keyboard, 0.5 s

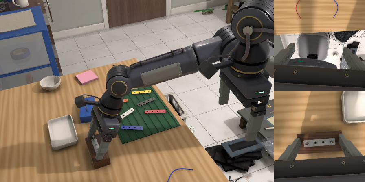R -163 640 592, -40 90 -16, -37 0 93, 87. L 193 433 466, 0 100 0, -22 0 98, 110. Camera 686, -3 60 80, 100 6 0

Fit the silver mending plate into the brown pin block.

R> d7 r50 z23
